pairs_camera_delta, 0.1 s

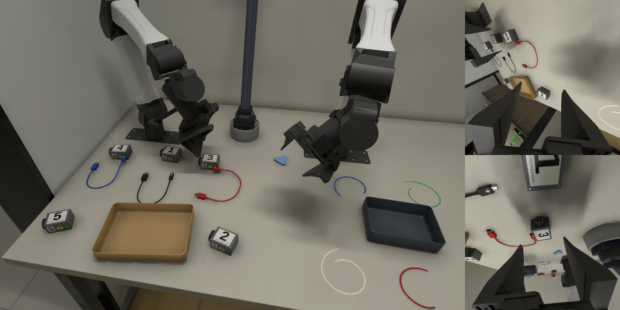R -95 -27 814, 50 71 50, 10 -62 78, 75. L 146 11 654, -62 56 55, 63 77 -8, 75. Camera 565, 0 -78 -63

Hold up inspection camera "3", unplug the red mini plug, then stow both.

R: position x=+2 y=+0 z=+1 rotation rx=-0.1 ry=-0.5 rz=-0.4 | L: position x=+0 y=+0 z=+0 rotation rx=+0.0 ry=+0.1 rz=+0.1
